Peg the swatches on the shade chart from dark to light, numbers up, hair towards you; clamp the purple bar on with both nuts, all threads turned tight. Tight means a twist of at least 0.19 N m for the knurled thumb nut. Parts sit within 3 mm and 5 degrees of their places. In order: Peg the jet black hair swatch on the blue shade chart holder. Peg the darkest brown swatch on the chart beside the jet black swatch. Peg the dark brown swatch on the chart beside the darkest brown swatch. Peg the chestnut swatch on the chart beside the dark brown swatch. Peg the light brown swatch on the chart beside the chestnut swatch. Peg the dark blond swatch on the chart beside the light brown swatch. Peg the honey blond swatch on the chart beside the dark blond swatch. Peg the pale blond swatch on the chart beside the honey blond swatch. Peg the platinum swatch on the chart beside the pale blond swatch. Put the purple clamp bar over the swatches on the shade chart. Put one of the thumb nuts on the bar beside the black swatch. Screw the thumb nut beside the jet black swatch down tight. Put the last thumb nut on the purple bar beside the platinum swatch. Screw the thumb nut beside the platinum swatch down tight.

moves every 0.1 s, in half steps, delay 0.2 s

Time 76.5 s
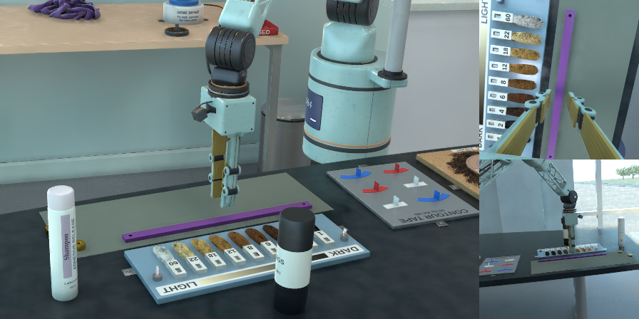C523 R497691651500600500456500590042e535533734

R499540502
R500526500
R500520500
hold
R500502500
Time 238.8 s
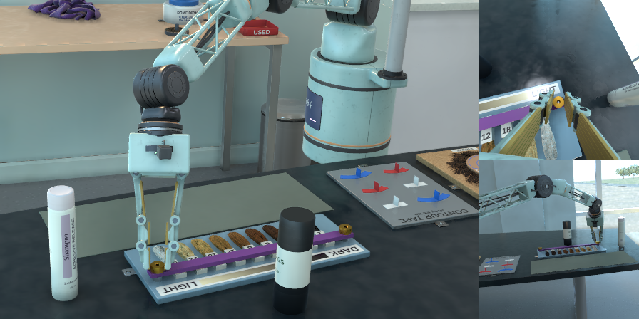C523 R466694581502588453400500496027e517584720

R501498503501550498500
R501498503501548498500
R501498503499546496500
R501498503500546494500
R501498503497548495500
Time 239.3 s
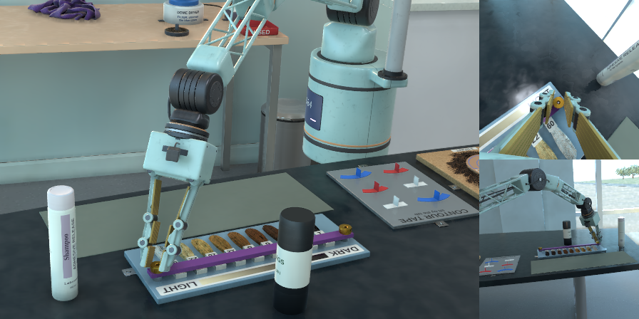C523 R466694581481588457407498537026e527575718

R501498503497550495500
R501498503497550495500
R501498503497544495500
R501498503497538497500
R501498503496524499500
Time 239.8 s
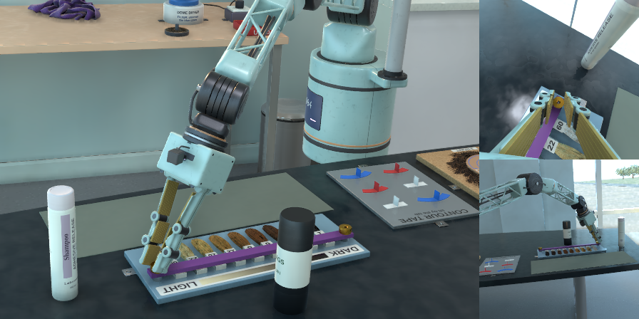C523 R466694581465588469431498572026e535580713

hold
hold
R500500500500500500500
hold
hold
hold
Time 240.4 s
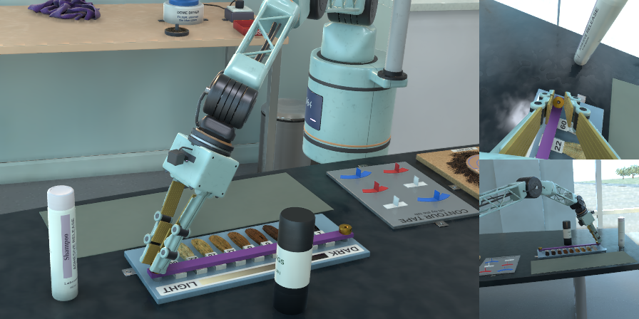C523 R466694581461588472440499580026e537585711

R502500501500500500510
R502498501499498497507
R502498501499486497500
R500498500501472498500
R497496501500460500500
R500498500501454498500
R500498500499450497500
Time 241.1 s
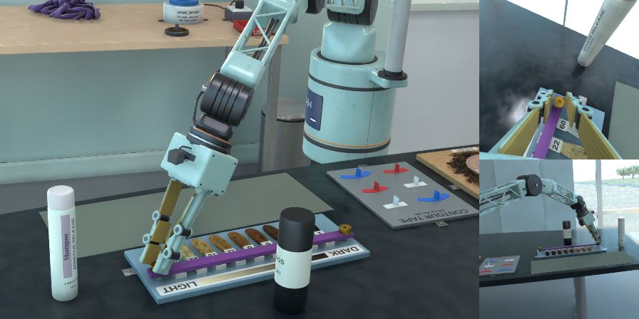C523 R466694581465588469433499574033e536582712

R501498498499450497500
R499500502499452497500
R501500498499452497500
R500502500499452496500
R500500500499450496500
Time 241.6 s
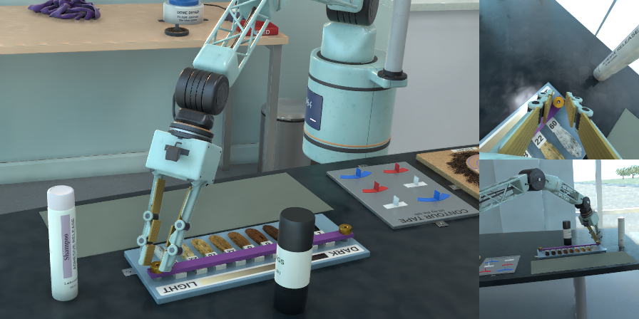C523 R466694581480588457408499539033e528575717

R500500500499452497500
R500502500499458497500
R503502499499468497483
R500502500499482497500
R500500500499500497500
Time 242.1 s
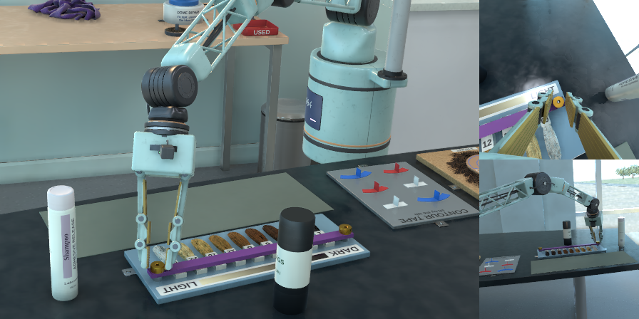C523 R466694581500589454400499498033e518582720

R500498500498518499500
R501498498500534500500
R500498500501544498500
R500498500501550498500
R500498500501550498500
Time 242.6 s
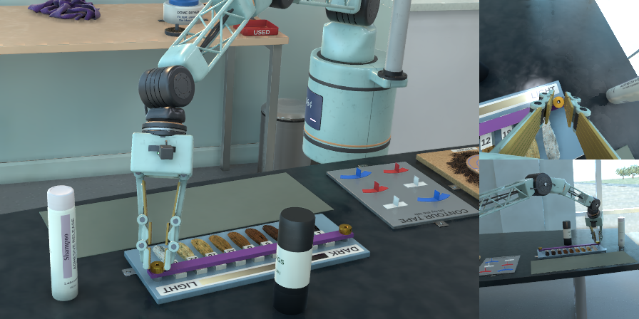C523 R466694581498588453400499502026e519581720

R500498500499548497500
R500498500499548496500
R500498500497548495500
R500498500497550495500
R500498500497550497500
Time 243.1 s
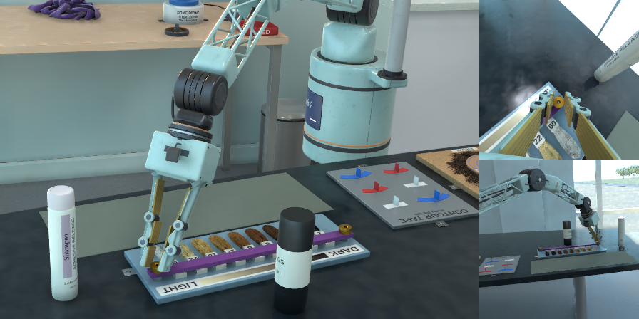C523 R466694581478588459410498544026e529576717

R500498500497548497500
R499498502497542497500
R499498502496532499510
R500498500496516499506
R500498500497496497500
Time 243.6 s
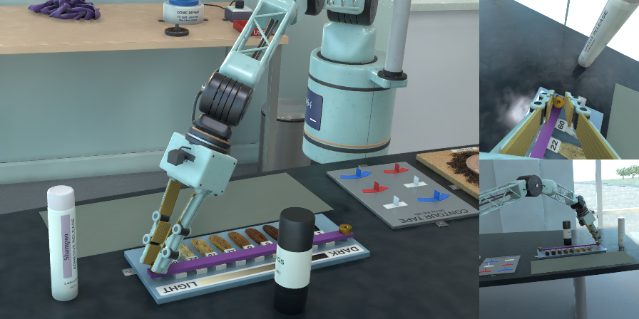C523 R466694581463588471435498576026e536584711

R500500500499478497500
R500500500499466497500
R500498500499456497500
R499498502499452497500
R500498500499450497500
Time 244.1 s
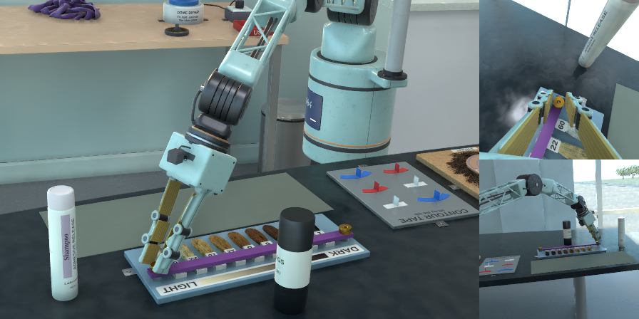C523 R466694581466588468430499571033e535581713

R500498500501450498500
R501500498501452498500
R501502498499452497500
R500502500499450497500
R500502500499450496500
